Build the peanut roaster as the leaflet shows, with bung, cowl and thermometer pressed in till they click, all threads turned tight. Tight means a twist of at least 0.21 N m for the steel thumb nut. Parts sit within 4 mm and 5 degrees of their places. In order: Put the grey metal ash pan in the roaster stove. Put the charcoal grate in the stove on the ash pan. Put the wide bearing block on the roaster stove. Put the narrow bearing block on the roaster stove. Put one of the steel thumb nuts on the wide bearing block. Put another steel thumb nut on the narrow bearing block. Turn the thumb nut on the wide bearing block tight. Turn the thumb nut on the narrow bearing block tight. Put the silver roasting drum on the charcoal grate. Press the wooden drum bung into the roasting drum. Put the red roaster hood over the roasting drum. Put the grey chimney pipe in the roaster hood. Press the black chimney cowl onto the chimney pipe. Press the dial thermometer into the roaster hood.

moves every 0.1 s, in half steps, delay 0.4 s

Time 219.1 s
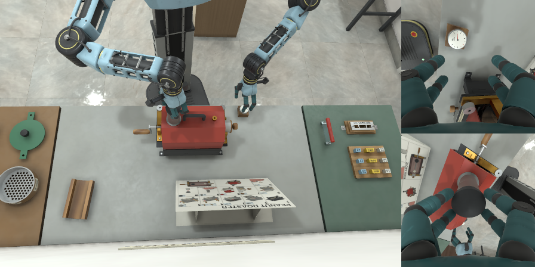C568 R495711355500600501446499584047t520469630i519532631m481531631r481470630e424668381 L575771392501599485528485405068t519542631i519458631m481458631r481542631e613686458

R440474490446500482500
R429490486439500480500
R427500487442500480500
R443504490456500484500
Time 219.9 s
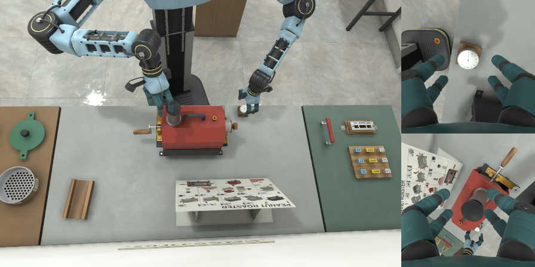C568 R482702350515590458450543575053t519466631i519534631m481534631r481466630e399665394 L578778394500600500528500404068t519542631i519458631m481458631r481542631e610688454

hold
hold
hold
hold
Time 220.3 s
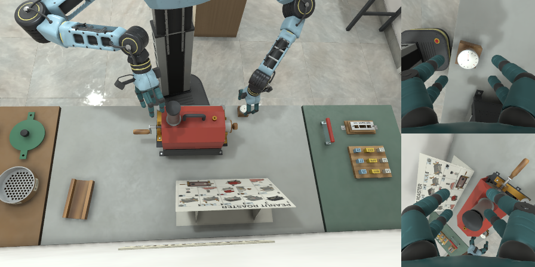C568 R478702349518585450451552570053t519466631i519534631m481534631r481466630e395664398 L578778393500600500528500404068t519542631i519458631m481458631r481542631e610688454

L497500503
hold
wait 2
L498514501t500495500i500506500m500506500r500495500
L501530502
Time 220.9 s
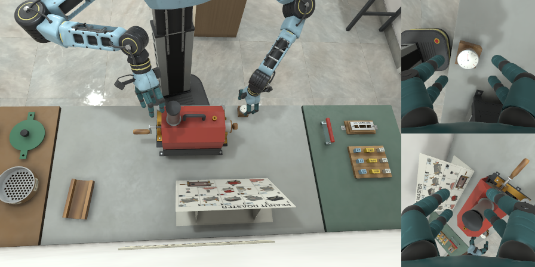C568 R478702349518585450451552570053t519466631i519534631m481534631r481466630e395664398 L578778393500600500528500404068t519542631i519458631m481458631r481542631e610688454

L501544502r500495500
L501550502t500495500i500505500m500505500r500495500
L501544502t500495500i500505500m500505500r500495500
L500532503t500495500i500505500m500505500r500495500
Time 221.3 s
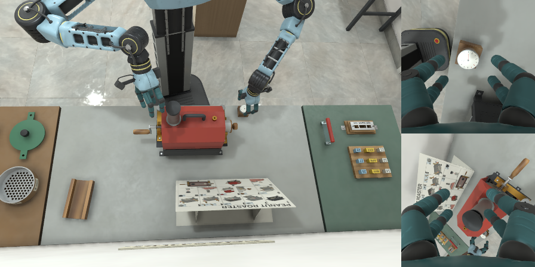C568 R478702349518585450451552570053t519466631i519534631m481534631r481466630e395664398 L578781393500600500528500404062t519539631i519461631m481462631r481539631e609689453

L500518503t500495500i500505500m500505500r500495500
Lt500495500i500505500m500505500r500495500
Lt500495500i500505500m500505500r500495500
Lt500495500i500505500m500505500r500495500
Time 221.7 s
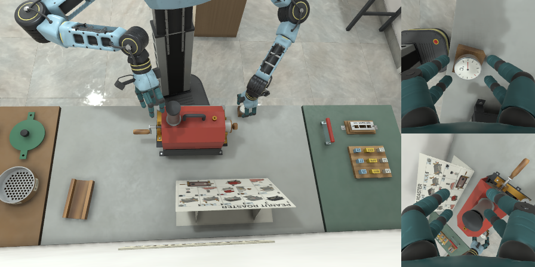C568 R478702349518585450451552570053t519466631i519534631m481534631r481466630e395664398 L578789393500600501528501404050t519533631i519467631m481468631r481533631e606693452

Lt500495500i500505500m500504500r500495500
Lt500494500i500505500m500505500r500495500
Lt500494500i500505500m500504500r500495500
Lt500494500i500505500m500504500r500494500
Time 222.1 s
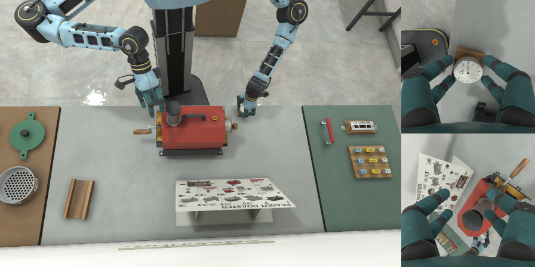C568 R478702349518585450451552570053t519466631i519534631m481534631r481466630e395664398 L578790393500600500528500404040t519528631i519472631m481472631r481529631e605693452

Lt500494500i500505500m500504500r500495500
Lt500499500i500500501m500501500r500495500
Li500499500m500499500r500494500
L500498503t500493497i500509497m500509497r500491497
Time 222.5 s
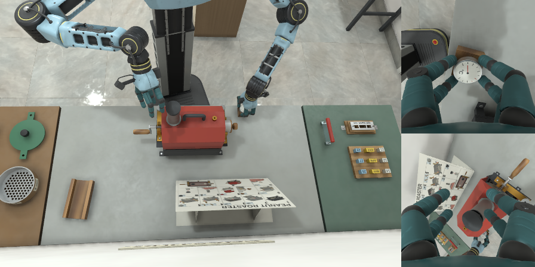C568 R478702349518585450451552570053t519466631i519534631m481534631r481466630e395664398 L578790393500600500528500404028t519521631i519477631m481477631r481523631e606693452

L500490503t500482493i500525490m500524491r500478490
L501482502t500478490i500533484m500532485r500472485
L501470502t499481492i500531485m500530486
L498464501r500473486
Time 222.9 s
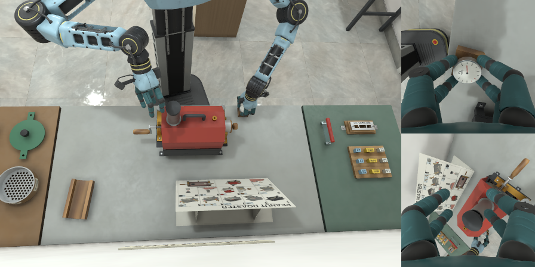C568 R478702349518585450451552570053t519466631i519534631m481534631r481466630e395664398 L578790393500600500528500404027t519520631i519477631m481477631r481519632e606693452

L498462501t499486494i500530485m500525488r500472485
L498464501i500530485m500521490r500471485
L501472502
L501480502
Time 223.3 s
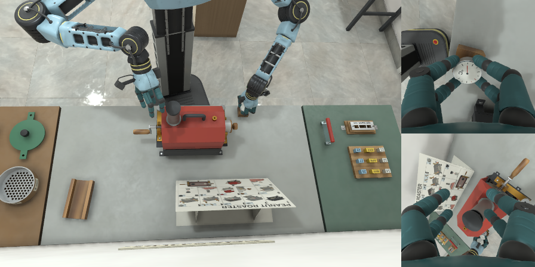C568 R478702349518585450451552570053t519466631i519534631m481534631r481466630e395664398 L578786393500600500528500404016t519512629i519480630m481485629r481518630e607692453

hold
L498494501
hold
L500498503
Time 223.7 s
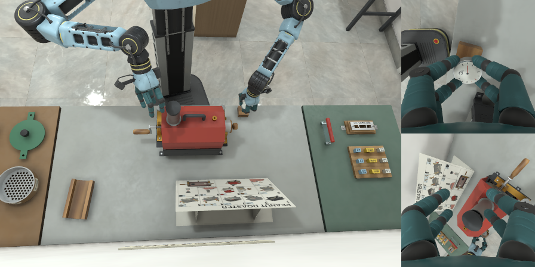C568 R478702349518585450451552570053t519466631i519534631m481534631r481466630e395664398 L578780393500600500528500404016t519512629i519480630m481485629r481518630e609689454

Lt499488496
L500498503
L494486499
L489472493
L476444483i500531485m500521491r500470484
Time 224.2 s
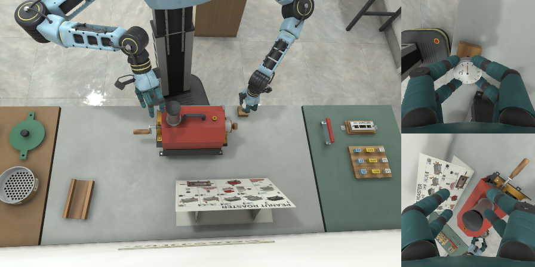C568 R478702349518585450451552570053t519466631i519534631m481534631r481466630e395664398 L578780393500600500528500404016t520512629i519480630m481485629r481518630e609689454

L464418472
L450394461500498500500t499487493i500532483m500522489r500468482
L439378452t499484492i500536480m500526486r500465479
L433372444t499482490i500539476m500529483r500462475e478464438
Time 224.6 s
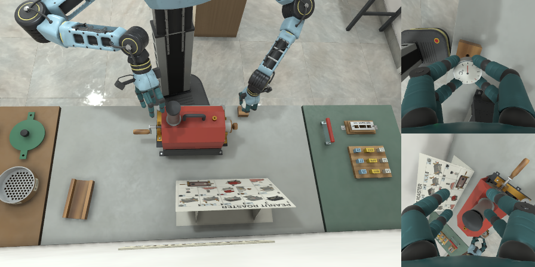C568 R478702349518585450451552570053t519466631i519534631m481534631r481466630e395664398 L577777393500600500528500404016t520512629i519480630m481485629r481518630e610688453

L430372441t499481490i500540474m500531481r500461473e468462430
L428376435t498483491i500538476r500462475e459460425
L426380432
L421388430t498486493i501535480m501528484r501464478
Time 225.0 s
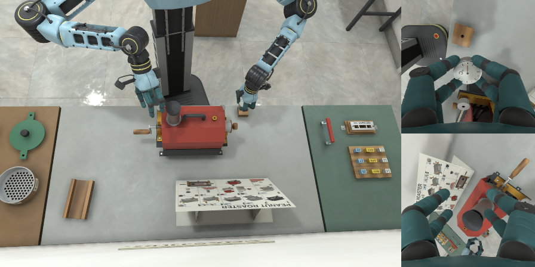C568 R478702349518585450451552570053t519466631i519534631m481534631r481466630e395664398 L567755384500600500529500404014t520511629i519481630m481485629r481518630e608683446

L417398428t498491496i501528486m501520490r501471484
L414422431i501528486m501521490
L415446435t498486493i500529486m500524487r500470484
L428476450t498483491i500532483m500528484r500466481
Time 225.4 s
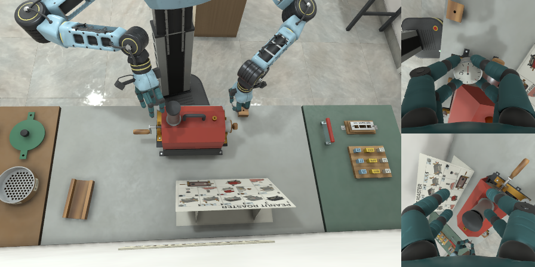C568 R478702349518585450451552570053t519466631i519534631m481534631r481466630e395664398 L556737373500600500529500404013t520511628i519482630m481485629r481518630e600676432

L445498465t498480489i500535480m500532481r500463478
L468510483t497479488i500537478m500533479r500461476
L485514494
hold
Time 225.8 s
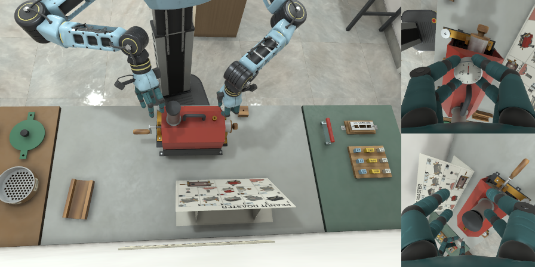C568 R478702349518585450451552570053t519466631i519534631m481534631r481466630e395664398 L541724360500600501529501404014t521512629i519482630m481484629r481518631e585671421

Lt497484492i500530484m500527485r500468483
Lt497487494i500527487m500524488r500472486
hold
hold
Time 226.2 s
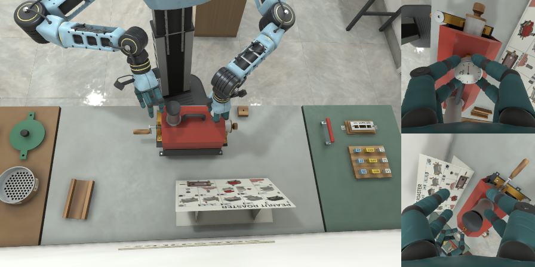C568 R478702349518585450451552570053t519466631i519534631m481534631r481466630e395664398 L534725357500600501529501404014t521512629i519482630m481484629r481518631e579671419

hold
hold
L505500503
hold
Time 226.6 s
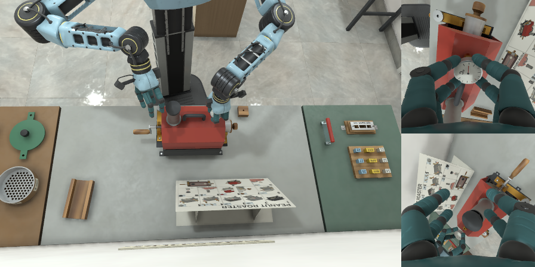C568 R478702349518585450451552570053t519466631i519534631m481534631r481466630e395664398 L534725356500600500529500404015t522513629i519482630m481483630r481518631e580672419

hold
L501498504
hold
hold
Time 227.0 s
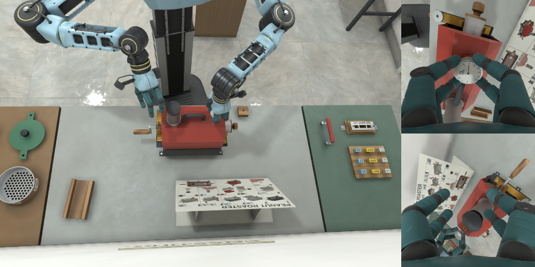C568 R478702349518585450451552570053t519466631i519534631m481534631r481466630e395664398 L535726356500600500529500404016t522514629i519482630m481482630r481518631e580672419

L503498503500498500500
L503500503500496500500
L501502504498492501500
L499502506500490503500
L499502506500490503500
L501506504
L501508504
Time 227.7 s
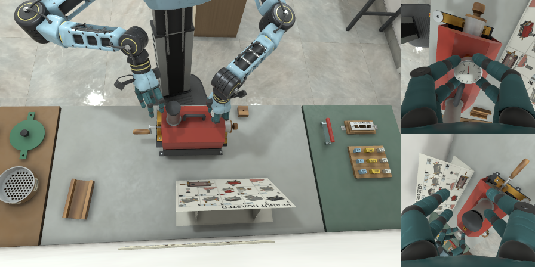C568 R478702349518585450451552570053t519466631i519534631m481534631r481466630e395664398 L535726357500600500531500405016t522514629i519482630m481482630r481518631e580672419

L501512504
L500512503
L500512503
L503510503
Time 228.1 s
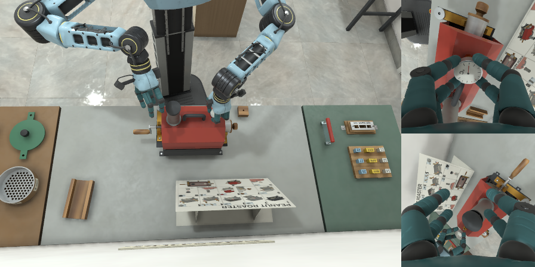C568 R478702349518585450451552570053t519466631i519534631m481534631r481466630e395664398 L535727357499600500535500406016t522514629i519482630m481482630r481518631e580673419

L503510503
L501512504t496483492i500528485m500528486r500470484
L501514504t496481490i500532482m500531483r500466481
L501518504t496479489i500535480m500534481r500463478
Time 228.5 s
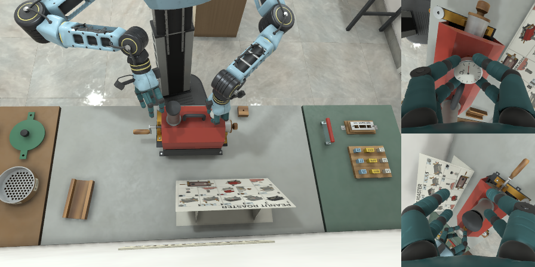C568 R478702349518585450451552570053t519466631i519534631m481534631r481466630e395664398 L535729357499600500536501407016t522514629i519482630m481482630r481518631e580674419

L501516504t496478488i500537478m500536479r500462476
L501514504
L503518503
L503520503
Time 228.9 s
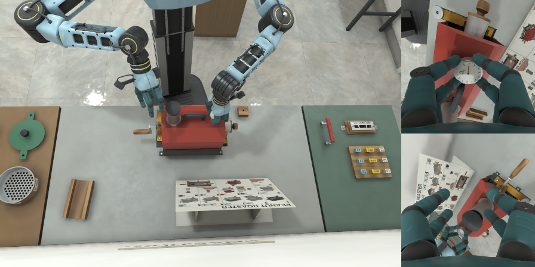C568 R478702349518585450451552570053t519466631i519534631m481534631r481466630e395664398 L535731357499600500536500407015t522513629i519482630m481482630r481518631e580674420

hold
hold
hold
L501504504
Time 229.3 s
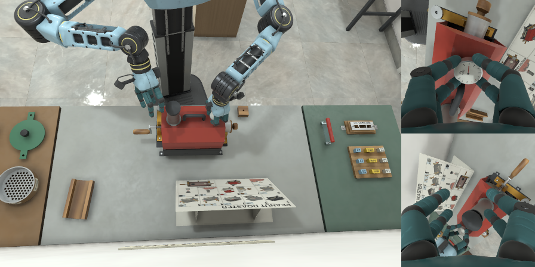C568 R478702350518585450451552570053t519466631i519534631m481534631r481466630e395664398 L535732357499600500535500406015t522513629i519482630m481482630r481518630e579675420

L501502504
L501500504
hold
hold
R501478504498500501500 Lt497478488i500536478m500535479
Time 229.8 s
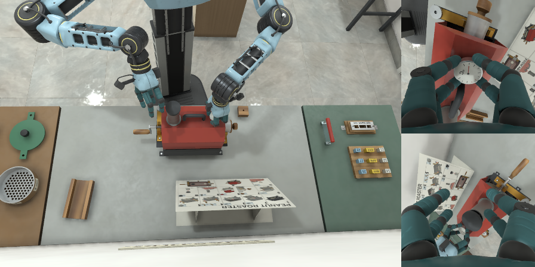C568 R478702349518585450451552570053t519466631i519534631m481534631r481466630e395664398 L535733357499600500535500406015t522513629i519482630m481482630r481518630e579675420

R501460504 Lt497487493i500525487m500524488r500473486
R503446503 Lt497507501i500501499m500500499r500498498
R503446503 Lt497522502i500482501m500482501r500517500
R503462503 L503494503t497525502i500478501m500478501r500520500
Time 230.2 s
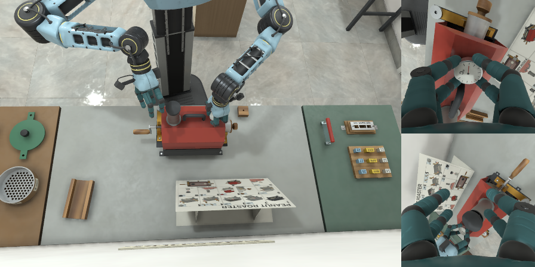C568 R478701349518585450451552570053t519466631i519534631m481534631r481466630e395664398 L535733357499600500535500406015t522513629i519482630m481482630r481518630e579675420

R501480502 L501484502t498524501i500477501m500477501r500521500
L501466502t498510500i500489500m500489500r500511500
L504450505496500501500t499501500i500497500m500497500r500503500
L510434515487500500500i500501500m500502500e538472508
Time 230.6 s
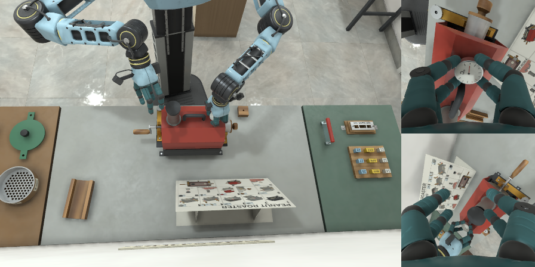C568 R478693349518585450451552570053t519466631i519534631m481534631r481466630e396662396 L534733357499600500535500406034t520526630i519476630m481475630r481525631e579675420

L519426526476500502500i500502500
L532428551461500503500r500499500
L544438575447500505500t500499500
L550456596440500506500
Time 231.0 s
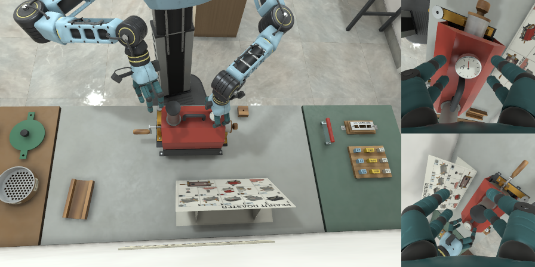C568 R478692349518585450451552570053t519466631i519534631m481534631r481466630e396662396 L535727357499600499535499406064t518540631i519460631m481460631r481540631e582672420

L548472603441500507500
R501498504 L534486586454500507500
L520494562470500504500
L508498532486500501500
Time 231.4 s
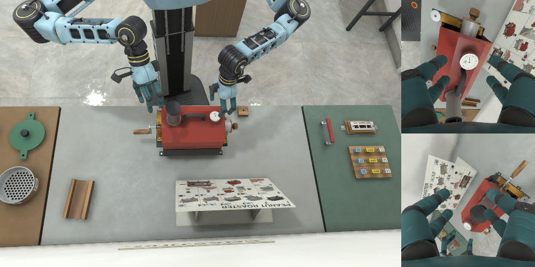C568 R478692349518585450451552570053t519466631i519534631m481534631r481466630e396662396 L540715365498596473536475410061t518538631i519462631m481462631r481539631e602671433

hold
hold
L500500503500500500500
hold
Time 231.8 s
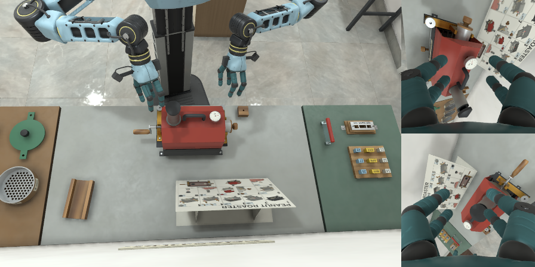C568 R479691350518585450451552570053t519466631i519534631m481534631r481466630e396662396 L546712378495585448537453420060t518538631i519462631m481462631r481539631e614672448

hold
hold
hold
L498500501
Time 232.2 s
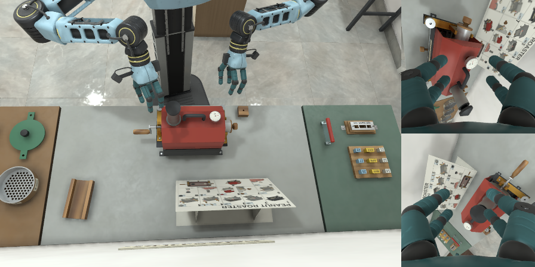C568 R478692349518585450451552570053t519466631i519534631m481534631r481466630e396662396 L546712379495585447537452420060t518538631i519462631m481462631r481539631e614672448

L497500500
hold
hold
hold
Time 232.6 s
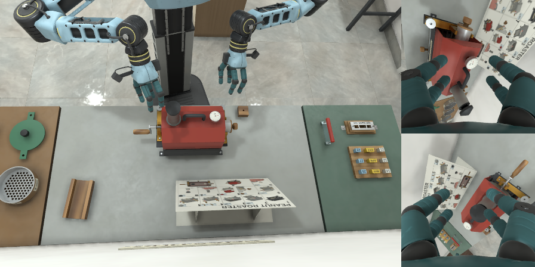C568 R478692349518585450451552570053t519466631i519534631m481534631r481466630e396662396 L546712379495585447537452420060t518538631i519462631m481462631r481539631e614672448

hold
hold
hold
hold
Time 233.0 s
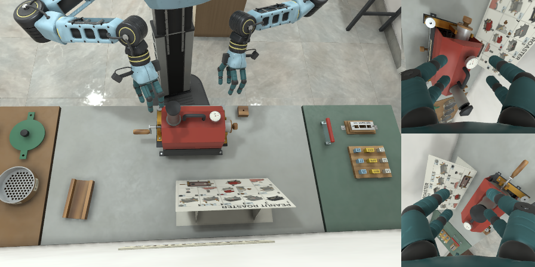C568 R478692349518585450451552570053t519466631i519534631m481534631r481466630e396662396 L546712379495585447537452420060t518538631i519462631m481462631r481539631e614672448

hold
hold
hold
hold
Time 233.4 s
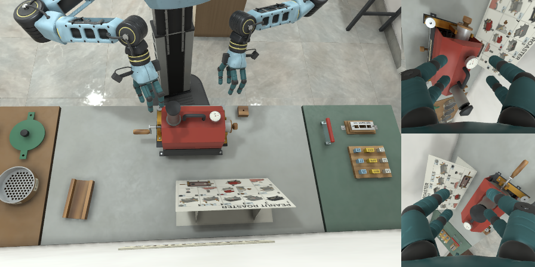C568 R478692349518585450451552570053t519466631i519534631m481534631r481466630e396662396 L546712379495585447537452420060t518538631i519462631m481462631r481539631e614672448

hold
hold
hold
hold
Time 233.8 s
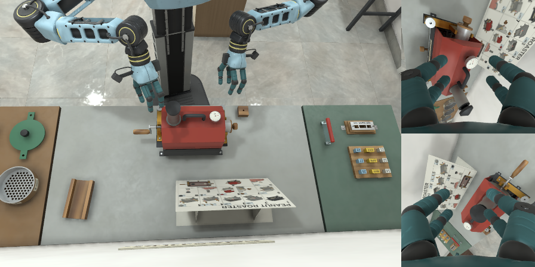C568 R478692349518585450451552570053t519466631i519534631m481534631r481466630e396662396 L546712379495585447537452420060t518538631i519462631m481462631r481539631e614672448

done
